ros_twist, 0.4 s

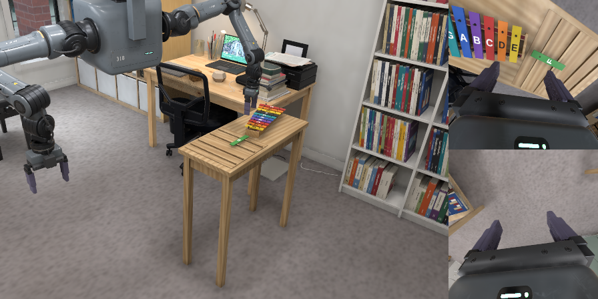R 333 -506 1055, 0 0 -100, 0 100 0, 94. L 195 622 962, 0 0 -100, 37 -93 0, 94. Base. Camera 1458 -890 1808, -60 63 -49, 70 71 6

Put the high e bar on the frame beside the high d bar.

finished: true
